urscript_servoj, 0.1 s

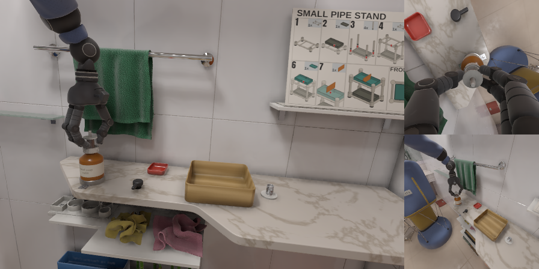R joints 139 -4 -109 115 -47 34 -13, 477 239 140, 0 0 -100, -67 -74 0, 30, tips 0 -27 176, 15 26 178, -15 26 178. Torso joints 447. Camera 702 -460 345, 17 95 -25, 98 -16 7
servoj([2.4211, -0.0782, -1.9032, 2.0138, -0.8255, 0.5905, -0.2242])
rq_move(205)
set_thumb([0.000, -0.027, 0.176])
set_index([0.015, 0.026, 0.178])
set_middle([-0.015, 0.026, 0.178])
set_torso([0.447])

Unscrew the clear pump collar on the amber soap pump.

servoj([2.4667, -0.0898, -1.9418, 2.0236, -0.7498, 0.5941, -0.6401])
rq_move(231)
set_thumb([0.000, -0.013, 0.171])
set_index([0.015, 0.014, 0.174])
set_middle([-0.015, 0.014, 0.174])
